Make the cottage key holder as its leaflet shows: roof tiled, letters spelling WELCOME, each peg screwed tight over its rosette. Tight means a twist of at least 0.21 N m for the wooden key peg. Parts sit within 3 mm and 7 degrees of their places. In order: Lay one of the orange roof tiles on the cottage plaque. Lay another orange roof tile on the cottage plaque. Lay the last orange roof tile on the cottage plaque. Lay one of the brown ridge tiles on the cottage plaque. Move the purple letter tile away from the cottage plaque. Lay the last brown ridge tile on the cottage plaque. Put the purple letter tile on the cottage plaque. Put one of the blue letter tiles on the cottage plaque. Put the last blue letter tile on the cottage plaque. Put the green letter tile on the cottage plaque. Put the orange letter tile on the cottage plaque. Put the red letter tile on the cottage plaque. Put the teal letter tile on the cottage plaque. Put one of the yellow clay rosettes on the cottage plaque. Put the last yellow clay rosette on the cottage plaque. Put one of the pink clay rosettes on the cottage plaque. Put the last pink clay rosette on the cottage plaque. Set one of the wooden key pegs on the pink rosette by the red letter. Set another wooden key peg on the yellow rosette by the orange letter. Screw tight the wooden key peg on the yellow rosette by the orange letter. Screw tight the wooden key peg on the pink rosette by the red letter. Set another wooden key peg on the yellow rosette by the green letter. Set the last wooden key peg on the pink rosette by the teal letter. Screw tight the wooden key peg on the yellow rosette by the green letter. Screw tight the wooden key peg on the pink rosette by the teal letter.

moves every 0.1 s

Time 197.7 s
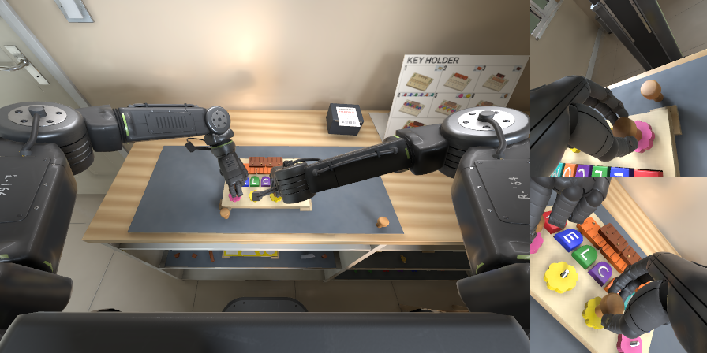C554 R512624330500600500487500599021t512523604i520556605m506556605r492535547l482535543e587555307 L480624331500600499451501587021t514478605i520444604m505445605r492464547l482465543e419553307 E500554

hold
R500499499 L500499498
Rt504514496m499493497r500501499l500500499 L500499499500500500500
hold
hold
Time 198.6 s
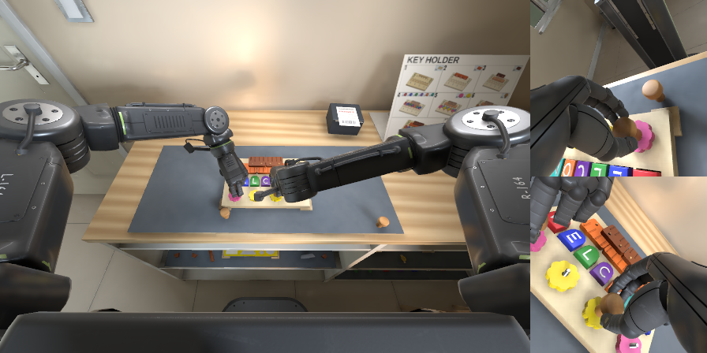C554 R512624330500600500480500598021t513522604i520557605m505556605r492536547l481535542e587555306 L480624331500600500445500583022t513479605i520444605m505444605r492464547l482465543e419552307 E500554

R499499499499453500500i500501500e524480489 L499499498501452501500t500501500e467492483
R499500498499440500500t499499500i500502500m500502500 L499500498501440500500t501501500i500497500m500498500
R500499498500435501500t499498500i500503500m500502500e510459493 L499500498500435499500t501501500i500497500m500498500e463482478
R501499499500440501500m500502500e497458499 L499499499501440499500i500499500m500498500
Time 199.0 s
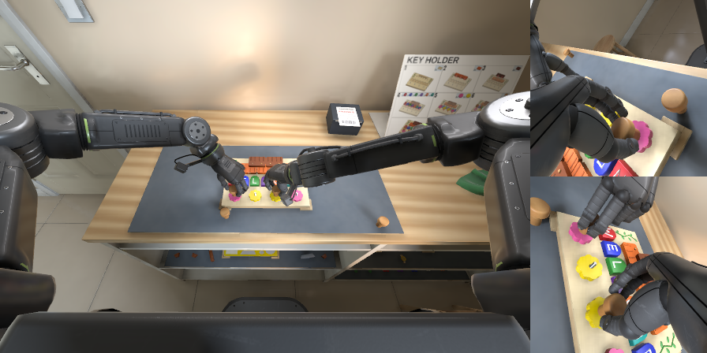C554 R511625330502600499425502566026t512520604i520559605m505559605r492536547l481535542e594547303 L479625331498600501406498534027t514480605i520441605m505441606r492464547l482465543e408549302 E500554

R501498500500448502500i500501500e485457503 L499498499501448498500i500502500e481477486
R501497501500461502500e483469505 L500498499501460498500e487483488
R500497503501471502500e491488503 L500498498500469498500e492490492
R500498502501476501500 L500499499500474499500e495491495
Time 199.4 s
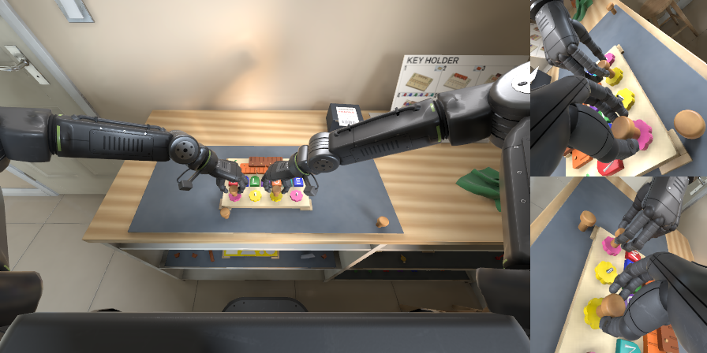C554 R512624330501600499405501530028t512519605i520560605m505560605r492536547l481535542e590536304 L479625331499600501400499492027t514481605i520442605m505440606r492464547l482465543e403542297 E500554

R500499500500475501500t500499500r500499503l501499502 L500499499500475500500e499490498
R500499498500474501500l501498504 L501499499500475500500e497498497
R500499498499473501500r500498506l500499503 L501499498500475500500e491510494
R500499498500469501500m501500500r500500504l500499505 L501500498500470500500
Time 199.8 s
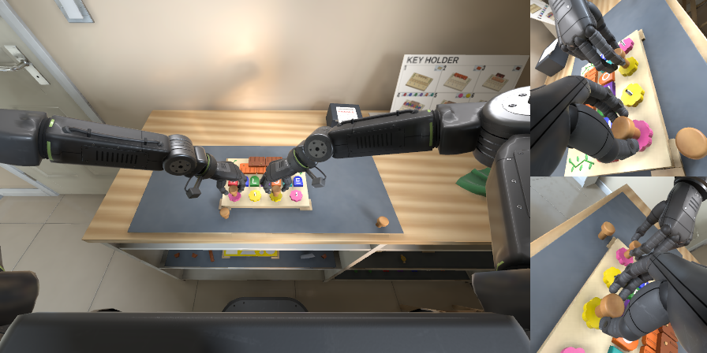C554 R511624331501600500400501499029t512519604i520560605m505560605r492534551l482533546e593545304 L479625330499600500408499462027t514481605i520442605m505440606r492464547l482465543e401541296 E500554

R500500499500464500500r500500502 L500500499501463500500
R500500499500455500500r500500502 L500500500502454500500
R500500499500447500500e469523514 L500499501502446499500i499502500
R500499499500440501500r500500502l500500501e458513518 L499498501503439499500i499502499m500502499e509534506
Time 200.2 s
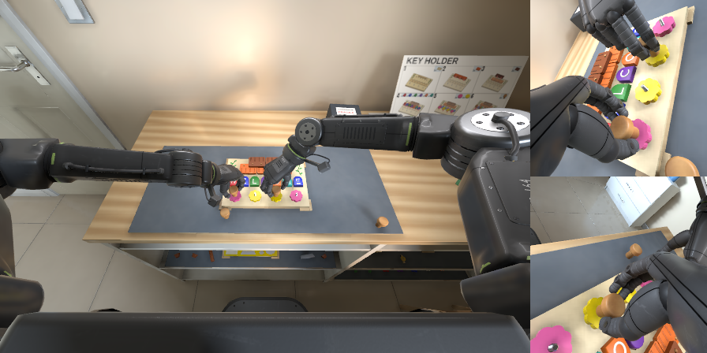C554 R512625331501600500413501450029t512518604i520560605m506560605r492534554l482533549e589555306 L479625330498600499438498422028t514481605i520442605m505439606r492464547l482465543e397552293 E500554

R499499499499438501500e450504519 L499498501503437499500m500503499e523525517
R499499499499452500500r500500501 L499498500503451499500
R499498499500472500500 L500498499502471500500
Lm500500501
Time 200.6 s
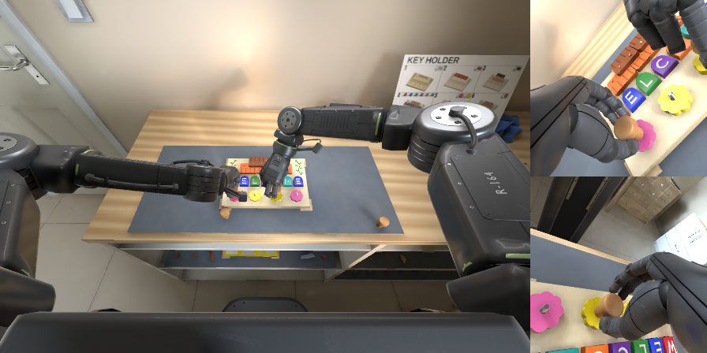C554 R511624330500600499448499415029t512518604i520560605m506560605r492534555l482533550e577556310 L479624331500600501484501401026t514481605i520442604m505442605r492464547l482465543e403558297 E500554

L501499498
Lm500499500
Li500503500
R500500499500501499500t500505500i499495500m500495500 L500500499500501500500t499494500i500497501m500506500r500502508l501503508
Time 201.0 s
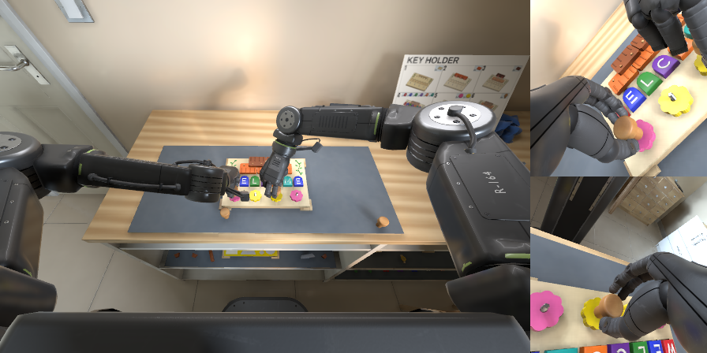C554 R511624330500600500449500414028t512519604i520560605m506560605r492534555l482533550e576555310 L479624331499600501485501401027t514481605i520442605m505441605r492464547l482465543e404559298 E500554

R500500499500504499500 L500500499499504499500m500505500
R501500499501515499500t500505500i500495500m500495500e509497498 L500500499499515499500t499494500m500506500
R501500499501534500500t500501500i500499500 L501500499498534500500t500497499i500501500m500503499
R502500499501550500500t501506498i500498499m500498499e537490487 L501500498499550500500t500492498i500504500m500505498r500500499l500499499e481479486
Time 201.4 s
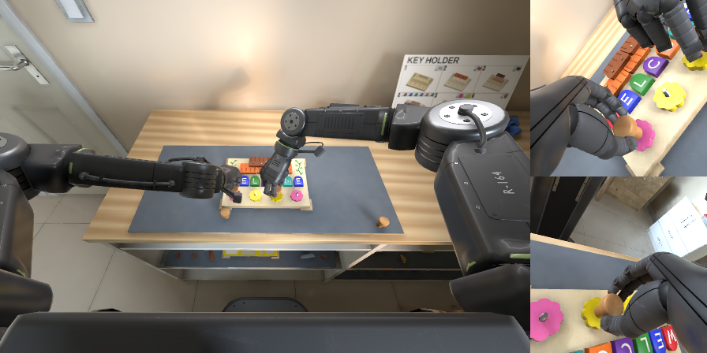C554 R512624330501600500432501427023t511520605i520556605m506556606r492534555l482533550e580554310 L480624331499600499464499407023t514477605i520440605m505443606r492466555l482468550e401557296 E500554

R502500499501558501500t502512497i499496499m499496498r500500498l501500498 L501500498499559500500t500487496i500507499m500507497r500500497l500500498
R502499498500557501500t503515496i499494498m499494497e533480486 L501500498500557499500t500487496m500508497e492477494
R501499498500551501500r500500498 L501499498500551498500t501488496r500500498l501500498
R501499498500543501500i499493498r500500498l501500498e512484494 L501499499500542498500m500509497r500500498l501499498e506479505
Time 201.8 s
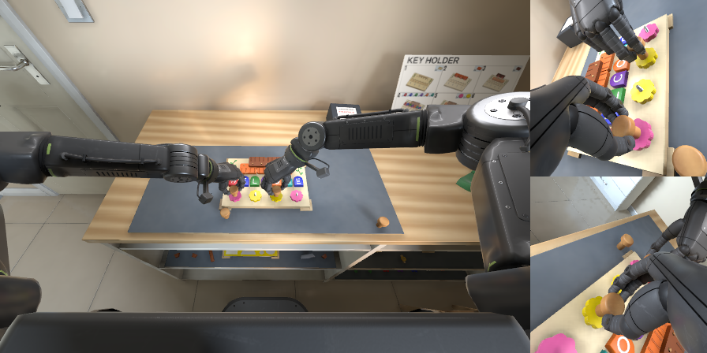C554 R512625330502600500402502480020t511522604i520556605m505555605r492534553l482533548e591549305 L479625330499600499416499445021t512476604i520442605m505443605r492466552l483467548e397549293 E500554

R501498498500536501500r500500498e504470496 L501499499500535499500t503488497i499505499r500500498e509485508
R501499498501532501500r500500498l500500498e496467499 L501499499500531499500r500500498l500500498
R501499498501530501500e486461502 L501499498500530500500
R501499498501529500500r500500498l500500498e479461503 L501499498500529499500r500500498l500500498
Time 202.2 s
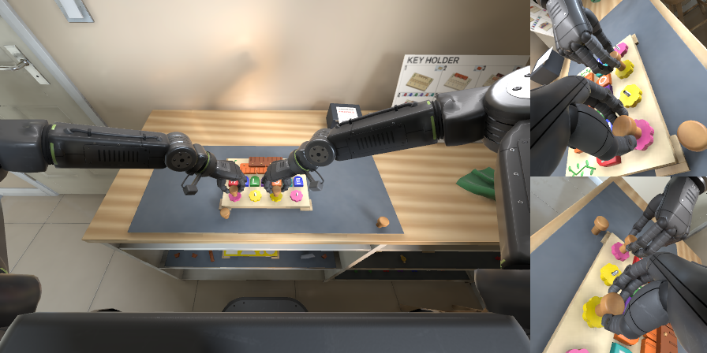C554 R512625331501600500401501517020t512523604i520556605m505555605r492534551l482533546e590538304 L479624331499600500403499478021t513476605i520442605m505443605r492466550l482467546e399546295 E500554

R500499497500526501500 L501499497500528500500
R500499496499528501500 L501499497500530499500
R500500496500535501500i498492498r500501498l500501499 L502499497499536500500r500499499l500499499
R500500497501546500500e527557492 L502499497499545500500e510516507
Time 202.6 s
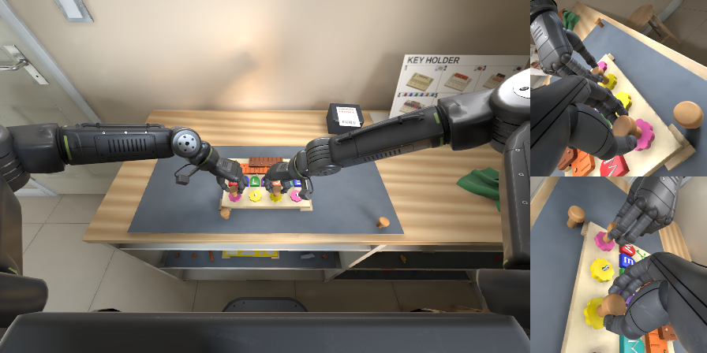C554 R512625330501600499412502548020t509523604i520556605m505556605r492535549l482533544e592538303 L479624331500600500401500513021t514476605i520442605m505444605r492466548l482466544e401551295 E500554

R501499499502557500500t506512497m500493498l500501499 L501499497499555500500
R501499500502564501500e493545504 L501499497499563500500e540511526
R501499499502567501500t506512497r499501499l500501499e476534511 L501499497499567500500t501487496r500499499l500499499e550500531
R500499499502558501500e467516516 L501499497499558500500e550488528
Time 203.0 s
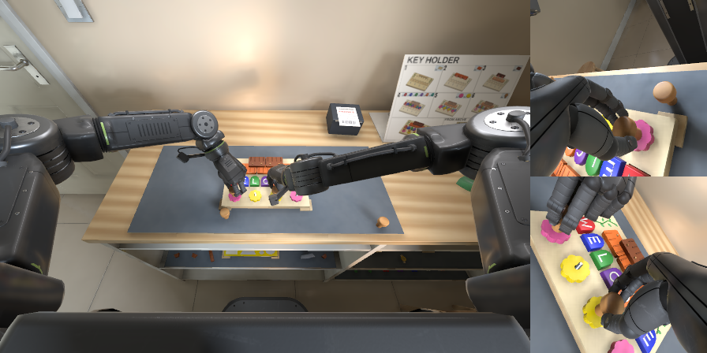C554 R512625330501600499463501593020t513523604i520556605m504555605r492535547l482534543e593553303 L480624331500600500431500572021t513477605i520443605m505445605r492465548l482465543e411555303 E500554

R500499498502539500500 L500499497499539500500
hold
Li500502499m500505498
hold
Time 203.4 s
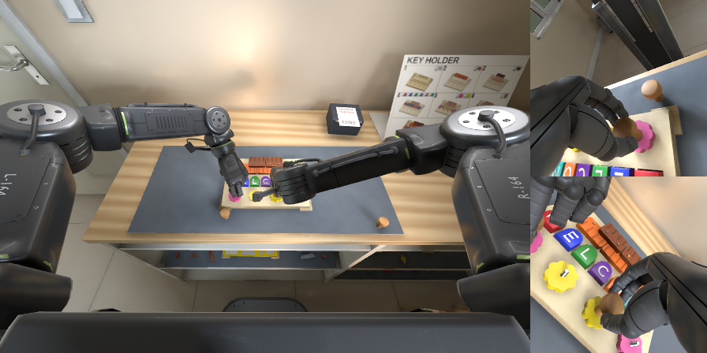C554 R512625330500600501487500599020t513523604i520556605m504555605r491536547l482535543e587555306 L480625331501600499451501587021t514478605i520444605m505445605r492464547l482465543e419553307 E500554

Rt501513497m501495498
R500499499500499500500t501510498i499493499m501496499 Lt500488497m500504499
R500499499499495500500t500504499i500497499m500498499 L500499498500496501500t500495499i500501500m500502499
R499499499499489500500t501500500i500501500m499500500 L500500499500489501500t500501500i500499500m500499500
R499500498499472500500t500499500m499501500e516490493 L500500499501472501500t500501500
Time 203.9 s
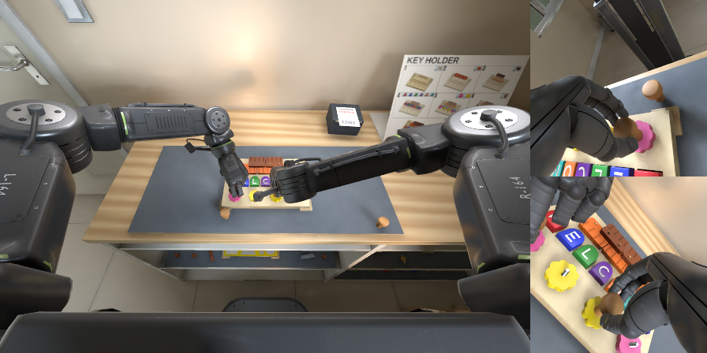C554 R512625330501600500482500598022t513522604i520557605m505555605r491536547l482535543e587555306 L480625331500600499447501585023t514479605i520444605m505445605r492464547l482465543e419553307 E500554

R499500498499454500500t500498500i500502500m500502500e522481489 L499500499501454501500t500501500i500498500m500498500e468494484
R499500498499440501500t500498500i500503500m500502500 L498500498501440501500t500502500i500497500m500497500
R500499498499435501500i500502500m500502500e510458493 L498499498500434500500e460484477
R500499498500440502500e496455499 L499499498500439499500i499500500
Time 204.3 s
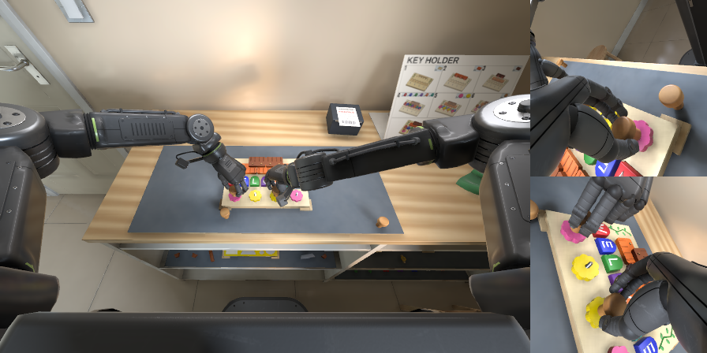C554 R511625330502600498432502573027t513519605i520560605m504559605r491536547l482535543e593547304 L480625331498600500410498543028t513481605i520441605m505442605r492464547l482465543e408550302 E500554

R501498499500448502500i500499500m500500499e481451504 L499498499500448499500i500501500m500499500r500500501l500500501
R501497501500460502500e475460506 L500498499500460499500m500499500r500500502l500502502e487483489
R500497504501471502500m501498499 L500499499500469499500r500500503e492490493
R500497504501477502500 L501499498501475499500r500500502l501501502e493493494
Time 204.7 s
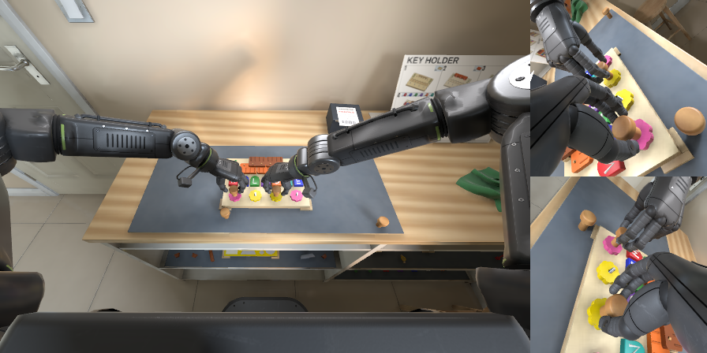C554 R512625330501600499405501530027t513519605i520559605m504559605r491536547l482535543e588534305 L479625331499600499400499493029t513482605i520441605m505440605r492465549l482467545e403543297 E500554

R500498500501477501500m500499500r500499501l500500501 L501499498501476500500e496492496
R501499498500476501500i500501500m500501501r500499503l500499502 L501499499501476500500r500501501e499493498
R501499498500475501500 L501499499500476500500i500500501l500500501e497499497
R500500498500471501500r500500503l501499503 L501500498500472500500
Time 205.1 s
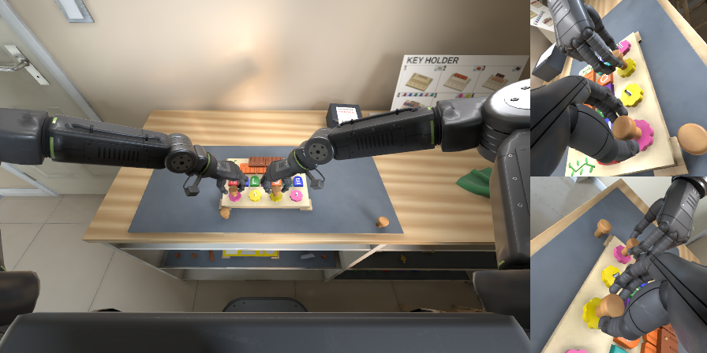C554 R511624331500600500400500505028t513519605i520560605m505559605r491535550l482534545e593544304 L479625331499600500406499467029t513482605i520441605m505440605r492465551l482467546e401541296 E500554

R500500498500465500500r500500503l501499503 L501500498500466500500r500500501
R500500499500456500500r500500503l500499503e485529507 L500500499500456500500i500499500r500500502l500500501
R500499499500448500500t499500500l500500503 L500498500501447500500r500501502
R500499499500441501500r500500502e459516518 L500498501502440500500r500500502l500500501
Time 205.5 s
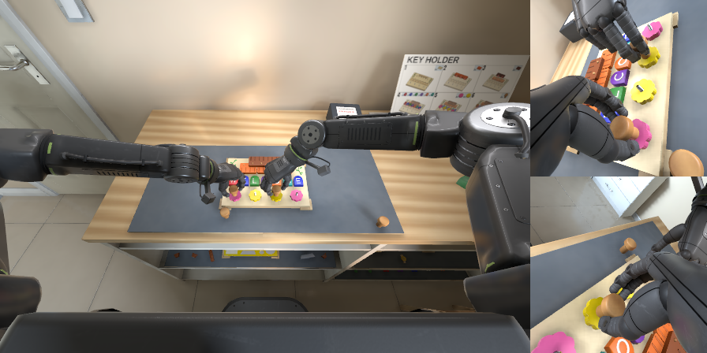C554 R512624330501600500408501461028t513519605i520560605m505560605r491535553l482533548e590553306 L479625330499600498428498430030t513482605i520440605m505439605r492466553l482467547e398550294 E500554

R499499499499436501500e450507519 L500498501503435500500t499500500r500500501l500500501e519529514
R499499499499448501500 L501498501503447499500l500500501
R499499499500468500500r500499501 L501498500502467499500r500500501
Ll500500501
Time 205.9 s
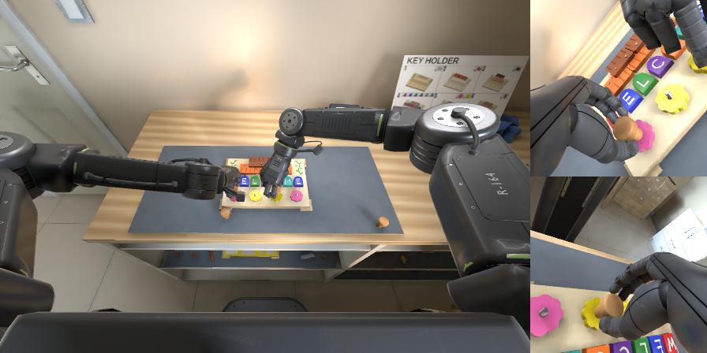C554 R511625330499600499446499416028t512519605i520560605m505560605r491534554l482533549e577556310 L480625331501600500481500402030t513482605i520440605m505440605r492466554l482467548e403558297 E500554

R501499499501496499500 Lr500500501
Lr500500501l501500501
L500500499500500501500l501500501
hold
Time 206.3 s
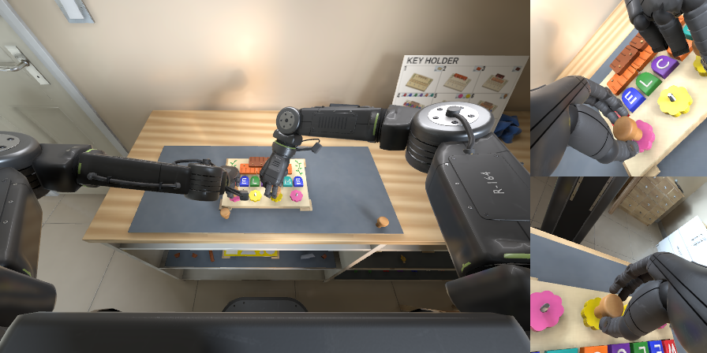C554 R511625330500600500449500414028t512519605i520560605m505560605r491534555l482533549e576556311 L480625331500600500485500401030t513482605i520440605m505440605r492466555l482467549e403558298 E500554

hold
R500500499500503500500t500504500i500496500m501496500e500497500 L500499499500503500500t500494500i500504500m500504500
R500500498500509500500t500505500i500495500m501495500 L501499499501509500500t500493500i500506500m500505500
R501500499501526500500t500505500i500495500m500495500 L501500498500526501500t500493500m500505500e488489492
R501499499501545500500t501500500i500495500m500495500 L501500498500545501500t500499499i500501500m500505500
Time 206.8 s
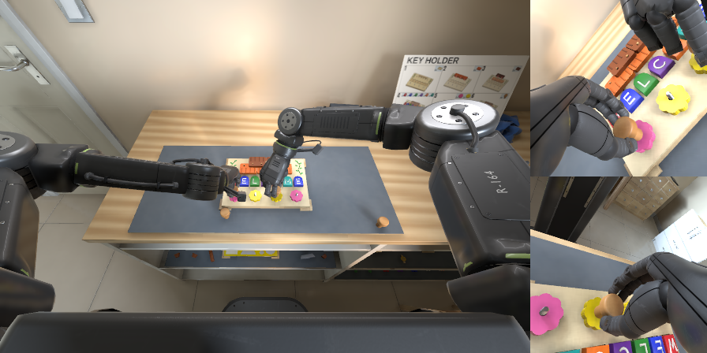C554 R511625330500600500441500419023t512520605i520556606m506556606r491534555l482533549e578555310 L480625331500600500475500403023t513479605i520443606m505444606r492466555l483467550e402557297 E500554

R501499499501557500500t501506498i500498499m500498499e540487485 L500500498499557500500t500493498i499503499m500502499e484472489
R501499499500560501500t502511497i499496498m500496497r500500498l500500499 L500500498499561499500t501488497i499506498m500504498r499500498l500500499
R501499499500555501500t502516496i499495498m499494497l501500498 L500499498500555499500t501484496i499509498m500507497l500500498
R501499498500547502500r500500497e516472492 L500498499500547498500t502486496i499509498r500500498e506470504
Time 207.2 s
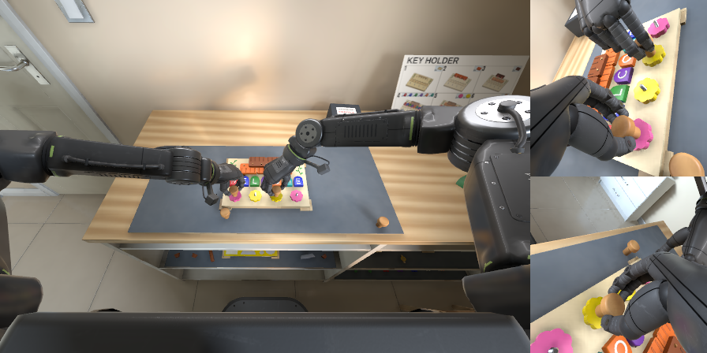C554 R512625331501600500405501470021t512522604i520556605m505556605r491534554l482533549e590549305 L479625330498600499422498437021t512476604i520443606m505443605r491466554l482467549e399547294 E500554

R501498498500538501500t503513497i499494499l501500498 L500498500501536499500r500500498l500500498e507485505
R500498498500531501500r500500498l500500498e497470499 L500498500500529499500r500500498l501500498e502501502
R500499499500528500500i499493498r500500498l500500498e490469501 L500498499500527499500r500500498
R500499499501528500500e480463503 L501499499500528499500r500500498l500500498
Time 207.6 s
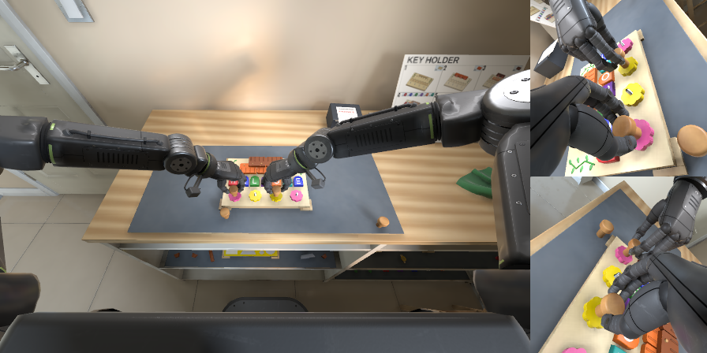C554 R512625331501600500400501509021t512522604i520556605m505555605r492534551l482533546e590539304 L479625331499600500405499470021t513476605i520443606m505444605r492466551l483467546e400544295 E500554

R500499498500525500500r500500498l500501498 L501499498500526499500
R499499496499522501500 L501499498500524499500r500500498l500500498
R499500495499525501500 L501499498500527500500
R500500496500535500500t501512497r500501498l500501498 L501499498500536500500
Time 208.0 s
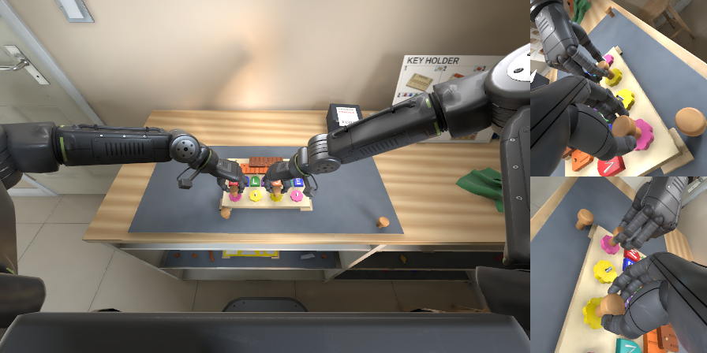C554 R512625330501600499406501535020t511522604i520555605m504555605r492533549l482534544e588533305 L480625331500600500400500499021t513477605i520443606m505444605r492466549l482467544e401550296 E500554

R501499498501548500500t504513497 L501498498500547500500r500499498l500499499
R501499500502559500500t507513497 L501498498500557500500e532519522
R501499501502566500500m501491497r500501499e492545504 L500498498499564500500e541509527
R501499500502569501500e473529513 L500499498499567500500e551495531
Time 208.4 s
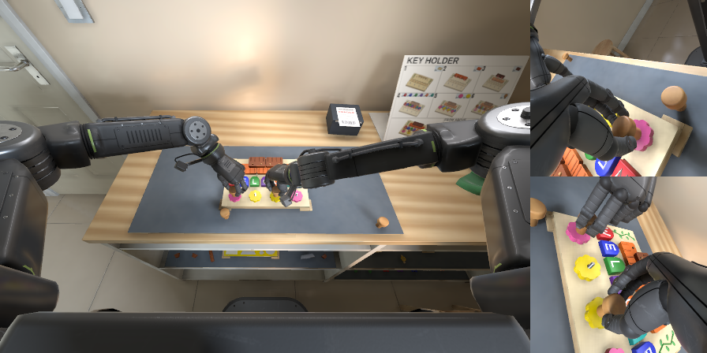C554 R511625330501600499441502580020t512523604i521555605m505556605r492535547l482535543e595552303 L479625331499600500416499554021t513477605i520444606m505444605r492465548l482466543e408556301 E500554

R501499499502556501500e469514515 L500498498499555499500e547488527
R501499499502536500500 L500498498500534500500
Rt501513496r500501500 L500498498500515500500
hold
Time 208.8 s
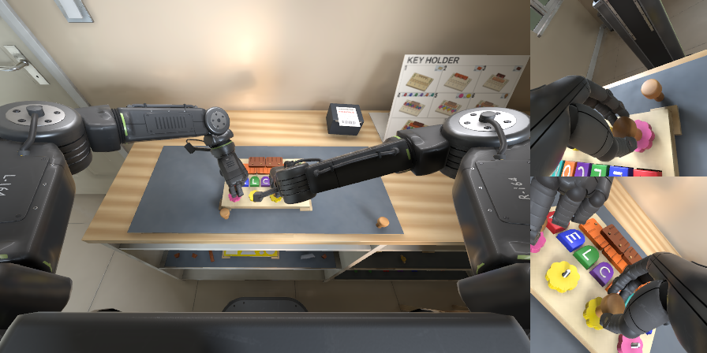C554 R511625330500600500486500599020t513522604i521555605m506556605r492535547l482535543e587555306 L480625331500600500450500587021t513478605i520444606m505445605r492465547l482466543e419553307 E500554

Rt500511497i498495499m500494498
R500499499500500500500t501509498i498496499m500495498
hold
hold
R501499498500495500500t500506499i499497500m500496499 L500499499501495501500t500489498i499505499m500504499r500499500l500499500
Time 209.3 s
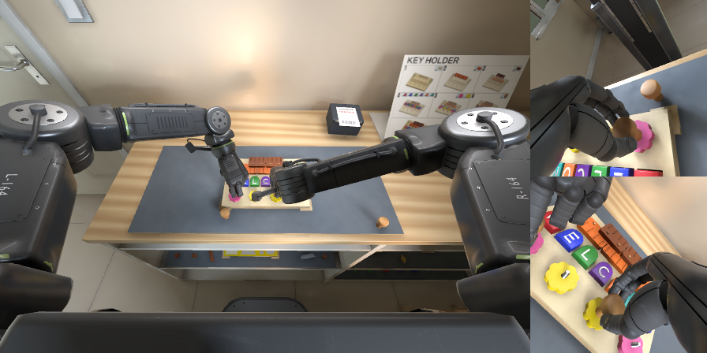C554 R511625330500600500487500599021t513522604i520555605m506556605r492536547l482535543e586556307 L480625331500600499451501587021t513478605i520445606m505445605r492465547l482466543e420553308 E500554

R501499498500488500500t500502500i500499500m500499500 L500499499501488501500t500497500i500501500m500501500r500499500l500499500
R500499498499470500500t500499500i500501500m500501500 L500499499501470501500t500501500i500499500m500499500r500501500l500501500e478497489
R500500498499452500500t500499500m500501500e524480489 L499500498501452500500i500499500m500499500r500501500l500501500
R500500498499439500500t500498500i500502500m500502500 L499500498501438500500t501501500i500498500m500498500e460490478
